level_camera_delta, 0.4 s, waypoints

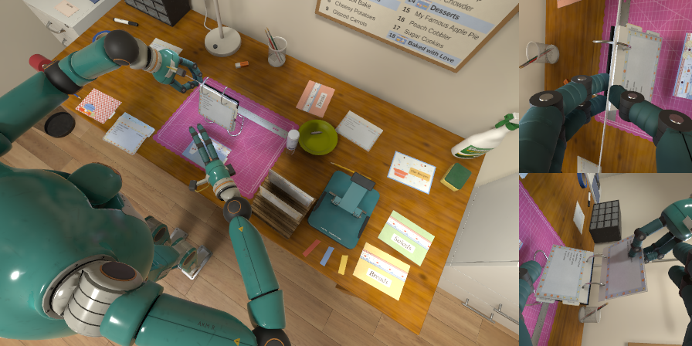R -180 665 331, -49 15 86, 3 -98 19, 120, tips 0 -69 145, 12 68 146, -12 68 146. L -207 634 542, 50 81 30, -41 52 -75, 0, tips 0 10 145, 12 -2 147, -12 -3 147. Base. Camera 948, -1 94 35, 100 1 0

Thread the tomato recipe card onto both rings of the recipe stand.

R500500500500500500501t500500500i500499500m500500500 L493511490508500495500t500485493i500512494m500510495
